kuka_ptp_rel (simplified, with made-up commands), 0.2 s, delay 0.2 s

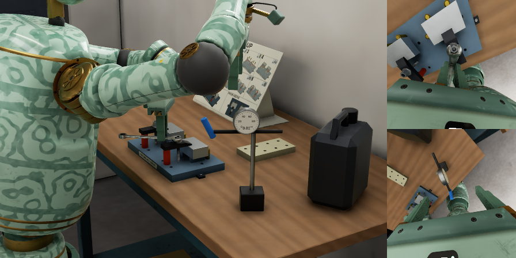R joints 148 67 -99 112 -120 147 -152, 396 -333 333, -1 0 -100, -61 -79 0, 110. L joints 84 9 -75 115 129 -138 -66, 374 -16 96, 0 0 -100, -65 -76 0, 15. Torso joints 224. Base. Camera -329 -1454 716, 45 82 -35, 87 -49 -1

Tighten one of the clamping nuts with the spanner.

L: PTP_REL {A1 0.29, A2 0.30, A3 -0.37, A4 -0.27, A5 -0.61, A6 1.03, A7 -4.18}
L: GRIP(0.1)
